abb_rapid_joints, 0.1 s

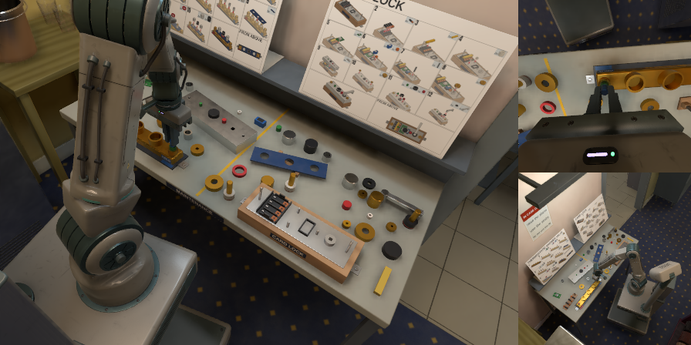R joints 26 15 41 129 -15 40 40, 419 72 80, 0 0 -100, 23 97 0, 12. Torso joints 486. Base. Camera -171 -319 745, 65 15 -75, 34 -94 11
MoveAbsJ [26.0,15.4,41.4,128.8,-15.5,40.5,39.5], vmax, fine, tool0;
g_MoveTo 11.7;
Set_torso [486.2];
Set_base [0.0,0.0,0.0];

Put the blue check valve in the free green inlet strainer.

MoveAbsJ [25.3,16.2,40.9,129.2,-16.4,39.5,40.4], vmax, fine, tool0;
g_MoveTo 0.0;
